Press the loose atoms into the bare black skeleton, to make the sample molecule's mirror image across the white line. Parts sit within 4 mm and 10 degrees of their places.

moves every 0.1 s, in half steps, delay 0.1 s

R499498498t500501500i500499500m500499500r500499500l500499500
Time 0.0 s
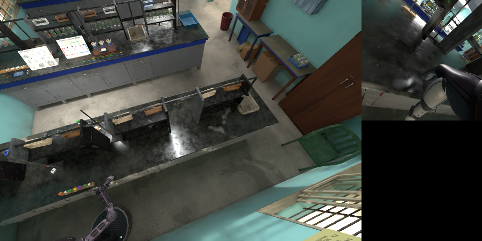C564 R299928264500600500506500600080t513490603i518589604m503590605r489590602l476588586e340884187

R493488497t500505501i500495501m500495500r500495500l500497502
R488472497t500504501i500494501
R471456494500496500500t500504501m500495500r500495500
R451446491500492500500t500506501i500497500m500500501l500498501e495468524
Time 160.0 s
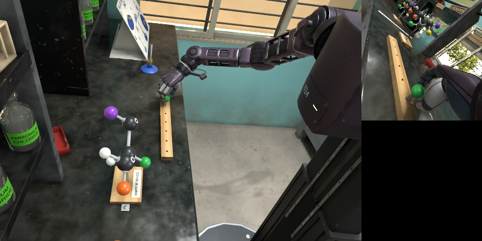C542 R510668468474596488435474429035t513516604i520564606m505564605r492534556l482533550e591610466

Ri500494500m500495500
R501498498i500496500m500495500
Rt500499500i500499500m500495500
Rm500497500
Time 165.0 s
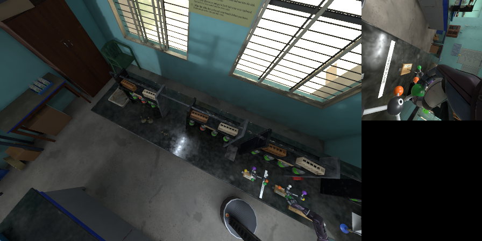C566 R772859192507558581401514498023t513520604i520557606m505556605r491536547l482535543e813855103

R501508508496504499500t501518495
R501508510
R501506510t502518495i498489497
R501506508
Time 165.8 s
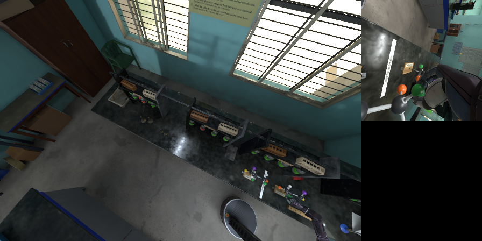C566 R773862194508559580401514500023t512521604i521556606m505556605r491536547l482535543e813855104

hold
R503506508
hold
hold
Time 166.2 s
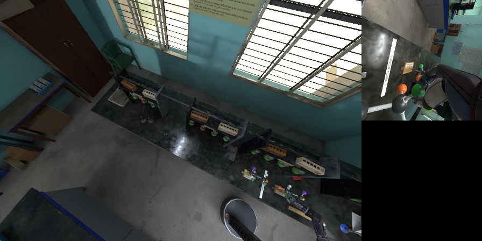C566 R773862195508559580401513500023t512521604i521556606m505557605r491536547l482535543e812855104

hold
R503506508t504526491i497485495m499488496
R507508511t505531488i497482494m499486495
R508510515i497482493m499486494
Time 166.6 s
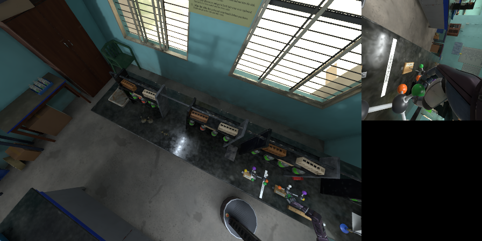C566 R773862195508559580401513500022t512521604i520556606m505556605r491536547l482535543e812855104

R510512517i497481493
R512514520m500485494
R511516522
R511516524e491504507
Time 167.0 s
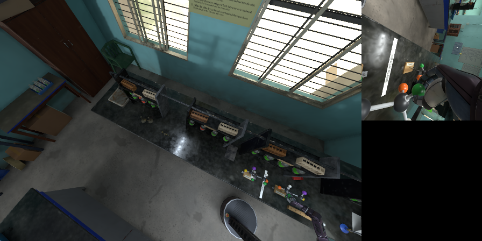C566 R774863196508559580401513499022t513522604i520557606m504556605r491536547l482535543e813855105

R511516522t503530488i498482494m501485494
hold
hold
R506512517t503527489i497483494m500486494
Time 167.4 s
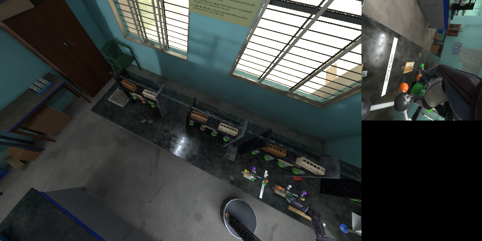C566 R774863196507559581401513499021t513523604i521557606m505557605r491536547l482535543e812855106

R502508512t502523491i497485495m500488495
R499504506t502520493i497487496m500489496
R498500502t501519494i498488497m500490497
R496500499t501517495m500491497
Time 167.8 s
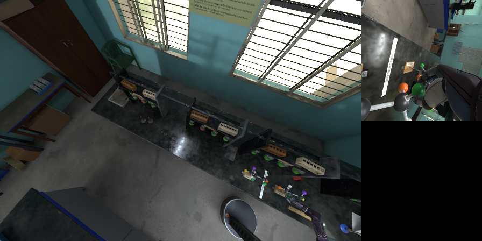C566 R774863196508559580401513500022t513522604i521557605m505557605r491536547l482535543e812856105

R496500499t501513497i499492498m500493498
Rt500505499i499497499m500498499
R498500500t500499500i500501500m500501500
Rt500498500i500504500m500503500
Rt500497500i500505500m500505500
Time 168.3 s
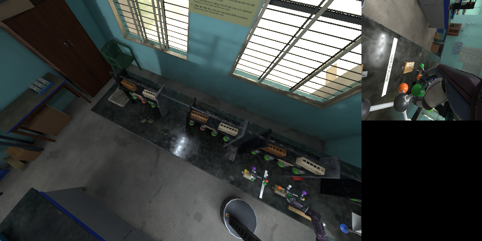C566 R774863196508559580401514500024t513520604i521557605m505557605r491536547l482535543e812856105

hold
Rt500497500m500501500
Rt500499500i499500500r500498502l500499501
R496498497t500496500i499502500m500503500r500498505l500498505
R498492484498502500500t500497500r500499504l500499503
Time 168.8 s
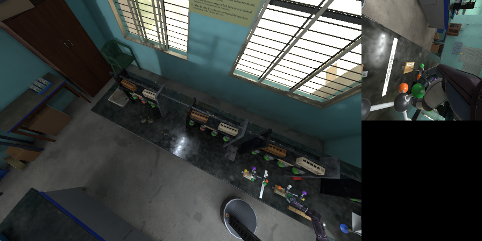C566 R774863196508559580401514500032t513517604i521562605m505561605r491535547l482535543e812856105

R503486464498506502500r500500503l500500504
R516484442495516507500r500500502l501499503
R530488425490524515500l501499503
R545492415487532519500r500500502l501499502
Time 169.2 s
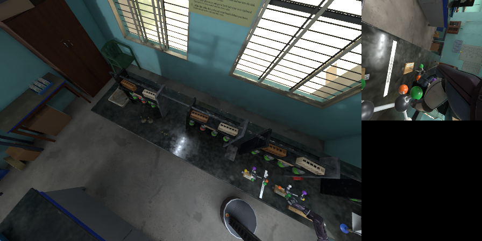C566 R775861190511561579401512504038t513514604i520564605m505565605r492534552l482534548e814856099

R558498411485534520500r500500502e519500400
R566504414485536520500l500500501
R571508417483536520500r500500502
R577512421485536520500
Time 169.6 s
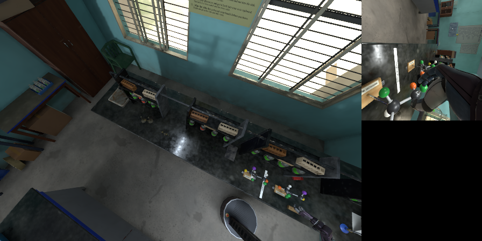C566 R786860172519570569403500526038t513514604i520564605m505565605r492534554l482533550e818856080

R581514424485536520500e514464393
R584518428485536520500e509460400
R585520432483536520500e506454410
R589522437483536520500e505450418
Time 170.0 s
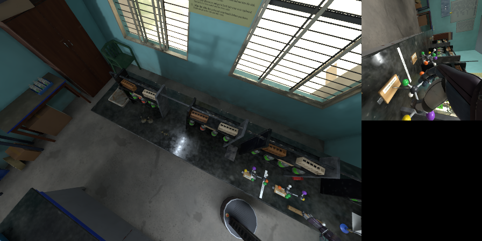C566 R801863158523578558412491547038t513514604i520564605m505565605r492534556l482533550e821849059

R592524441486538518500e501452430
R594526444486538518500e500460441
R596528446485536520500e498466455
R597528450485536520500e498476469
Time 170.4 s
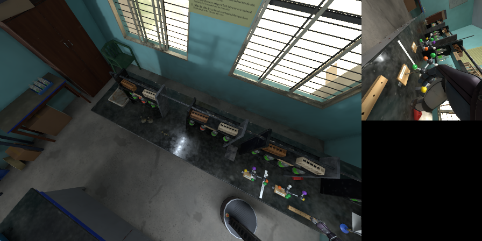C566 R821868143524588542431485571038t513514604i520564605m505565605r492534556l482533550e821840045

R601532455483536520500
R600534459484536518500
R602534463486536518500
R601538467486536518500
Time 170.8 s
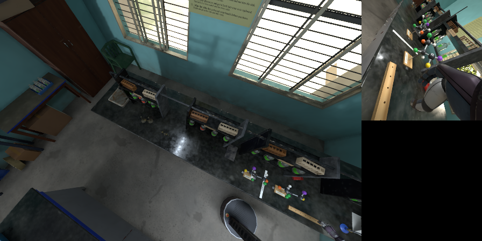C566 R841875133519594527452485586038t513514604i520564605m505565605r492534556l482533550e821836041

R603540471486536518500
R602544475484534518500
R595546480486532518500
R580546486488528515500
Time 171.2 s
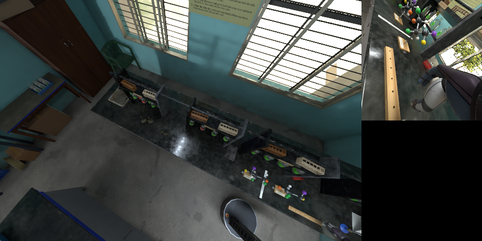C566 R859882127512598516473488596038t513514604i520564605m505565605r492534556l482533550e825836046

R564544492491522511500
R541536497
R520528501
R506516501498500498500
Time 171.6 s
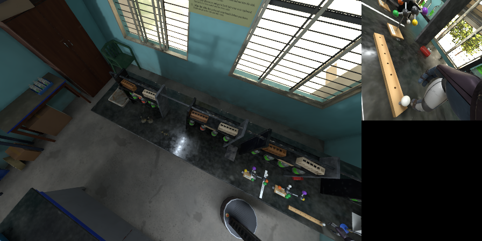C566 R875891123503600507492493599038t513514604i520564605m505565605r492534556l482533550e827839056

hold
R498500502
hold
hold
hold
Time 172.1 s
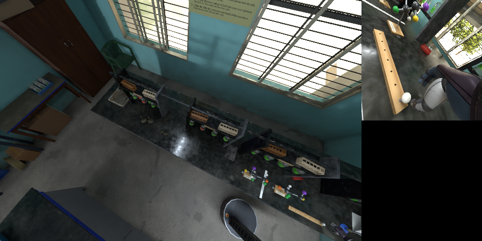C566 R876894123504600506492494599038t513514604i520564605m505565605r492534556l482533550e827840058

hold
R498520500t500502500i500499500m500499500
R500540500t500507499i500496499m500497499r500500499l500500499
R500554502t500502500i500499500m500499500r500500499l501500500
R500550502t500507499i500496499m500496499l500500499
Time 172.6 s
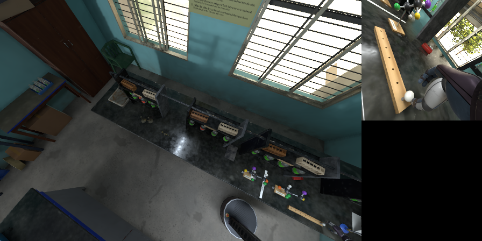C566 R876899123504600506492494599033t513517604i520562605m505563605r492534555l482533550e827842059

R500542502t500500501i500499500m500499500l500500501
R500528500t501506500i500496500m500497500r500500499l500500499
R498514502t500500501i500500501m500500501r500500501l500500501
Rt500507499i500497500m500497500r500500499l500500499
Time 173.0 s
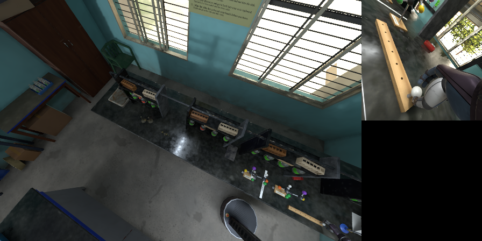C566 R877906123504600506491494599027t513521604i520560605m505561605r492534554l482533550e826845064

Rt500497500i500501500m500500501r500500501l500500501
Rt500504500i500495500m500495500
R498500500
Rt500503500i500495500m500495500
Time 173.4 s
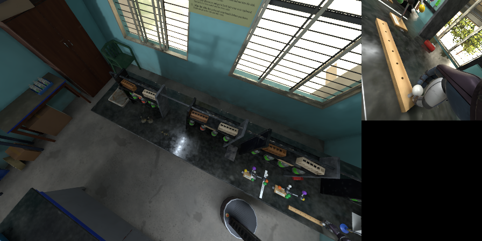C566 R877907124504600506491494599023t513522604i520558605m505558605r492534555l482533550e826846064

Rt500498500i500499500m500495500
Rm500495500
Rt500503499i500498499m500499499
Rt501510498i499495499m500499499r500500499l501500499
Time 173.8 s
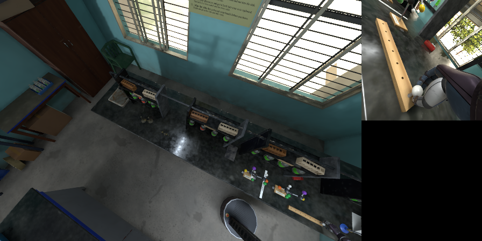C566 R877907123504600506492494599021t513520605i520556606m505553606r492534555l482533550e826846064

Rt501512498i499495499r500500497l501500498
R498496502t501509498
R498486500t501509498i499494499m500497499l501500498
R498476500t501509497i499493498m500496498r500500498l501500498
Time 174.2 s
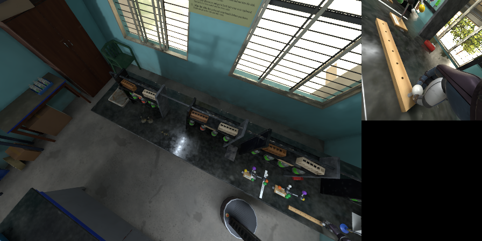C566 R877907124504600506492494599019t513524604i520556606m505555605r492534553l482533548e826846064

R498468500t501510497r500500498
R498468502t501511497i499492497m500495498r500500498l500500498
R498478502i499493498m500496499r500500498l500500498
Rt501512497r500500498
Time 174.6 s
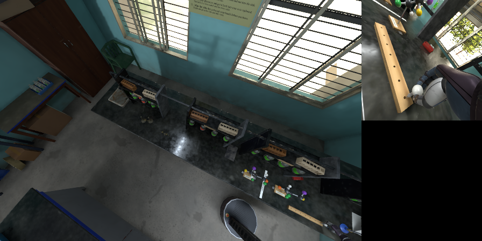C566 R877901124504600506492494599018t513524604i520555605m505554604r492534551l483533546e826844062

Rr500500498l500500498
Ri499492498m500496499r500501498l500501498
hold
R494488503
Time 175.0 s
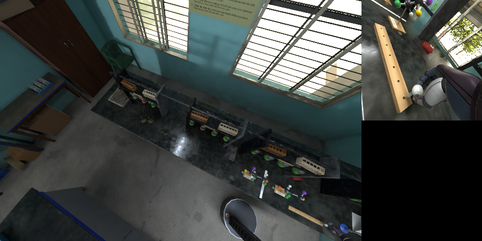C566 R877901124504600506492494599018t512524604i520555605m505554605r492534549l482533544e826843061

R487472506504500499500
R474456513509500495500r500501499l500501499
R457444523517500492500
R435438532524498489500t502513497m500495498
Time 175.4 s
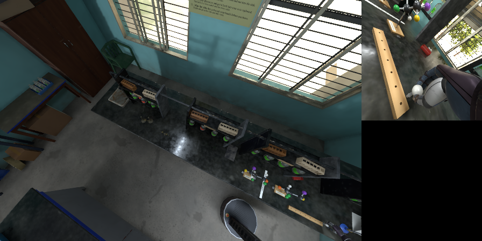C566 R874895125506599510491491599018t512524604i520555605m505554605r492535548l482534543e826842057

R418438540528498488500t502514496i499491498r499501499l500501500
R411440545528496486500t502515496m499494498
R407444548530496486500
R407448550530496488500i498491497
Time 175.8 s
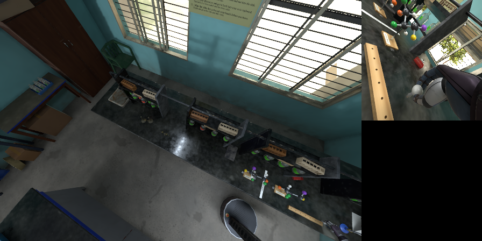C566 R859882134515595528488474596017t512524604i521555606m505553605r491536547l482535543e820842046

R404452552530498488500
R404454554528498488500
R404456556528498486500
R404458556530496486500
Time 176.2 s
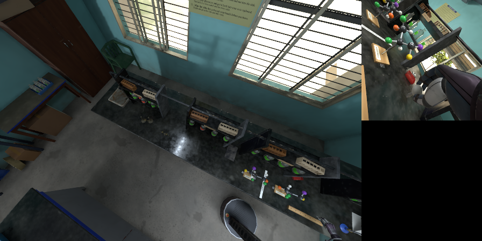C566 R840873144523586546483457589017t512524604i520555606m504552605r491536547l482535543e812848043

R404460558530496486500
R406462558530496488500e426564539
R405462562530496486500
R407466564530498486500
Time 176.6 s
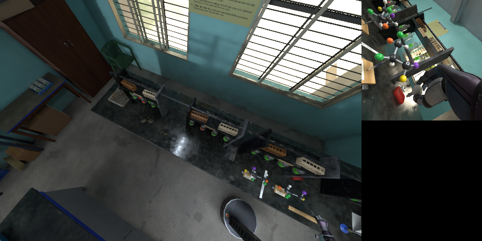C566 R822864156530572562477442578017t512524604i520555606m504552605r491536547l482535543e799860048

R411472567528498486500i499490497m501496499
R425480565526498487500
R439488563524496489500
R461500553517496492500
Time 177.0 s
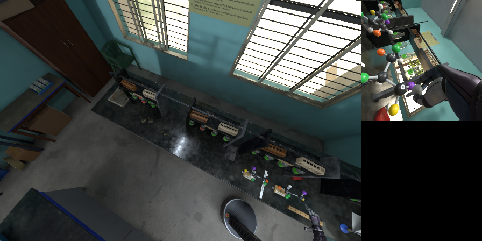C566 R808859168535558574471432567017t512524604i521555606m505553605r491536547l482535543e785870059

R480506542
R495510526
R498506512
R499502504
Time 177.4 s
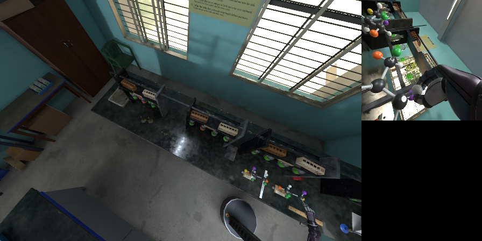C566 R803859176535551578467428562017t512524604i521555606m506553605r491536547l482535543e782872066

hold
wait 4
R499506504501506496500t503517494i497489496m499495497
R501510506501510492500
R503510508501508492500
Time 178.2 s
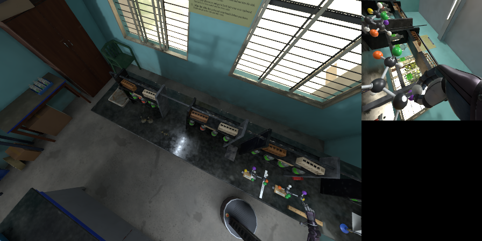C566 R803860177536551578467429562016t512524604i521555605m505553605r491536547l482535543e782872066

R503508508m500495498
R505508509
R505508511
R503506510
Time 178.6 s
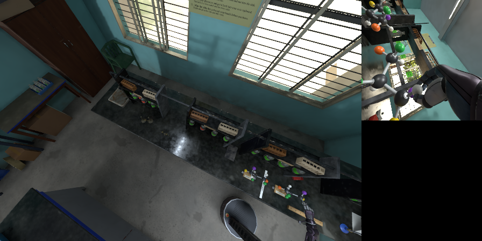C566 R804862178541549577467429563016t513525604i520555605m505553605r491536547l482535543e780873068

R501506510
R503508510
R503508510
R503506510
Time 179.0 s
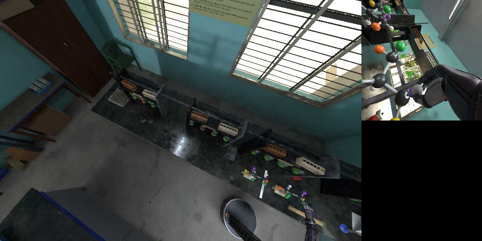C566 R804862179541549577467429562016t513525604i520556605m505553604r491536547l482535543e781873068

hold
hold
hold
R505508509t503524490i498483494m500491496
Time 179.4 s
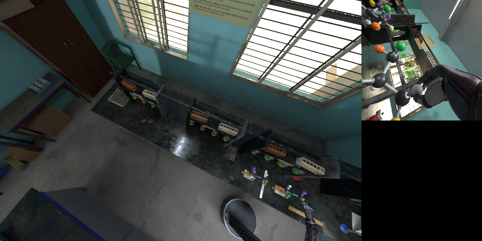C566 R805862179541549577467429562016t513525604i520556605m505553604r491536547l482535543e781873069

R507510511t503529487i498481493m500489495
R506514515i497480493
R508516519
R509518521t505528487m500488495
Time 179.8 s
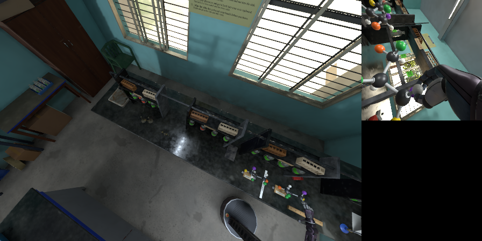C566 R805863179541548577467429562015t511526604i520555605m505553604r491536547l482535543e782872069

R511518522
R512516520t505529487i498482494m500487494
R513518524
hold
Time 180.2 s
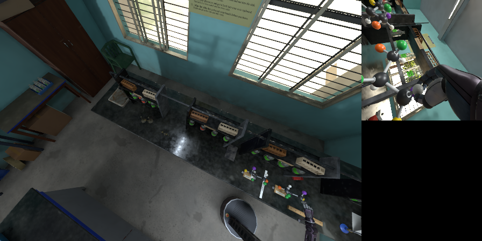C566 R805863180541548578467429562015t512526604i520556605m505553604r491536547l482535543e783872070

R511520522
hold
hold
R508514515t504527488i498483494m499488495
R505510509t503523491i498485496m500490497
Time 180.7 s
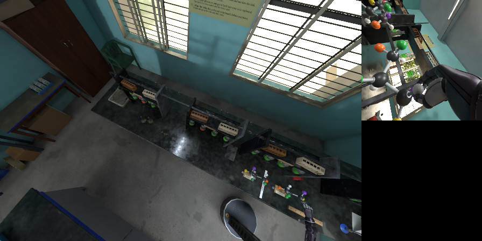C566 R805864181541548578467428561015t512526604i520556605m505552604r491536547l482535543e784872071

R499504504t503520493i498487496m500492498
R494500497t503518494i498488497m500493499
R494498497t502517494i498489496m500493498
R496498497t502513496i498492497m500495498
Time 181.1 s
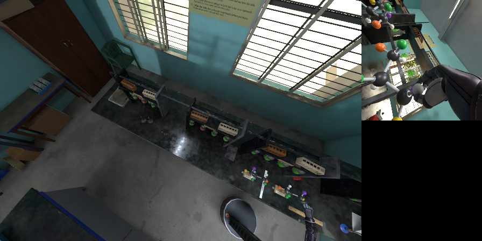C566 R806864180541549577467429562016t512525604i521556606m505552604r491536547l482535543e782873070

R496498497t501505499i499497499m500499499
Rt500499500i500501500m500501500
Rt500498500i500503500m500503500
Rt500497499i500504500m500504500
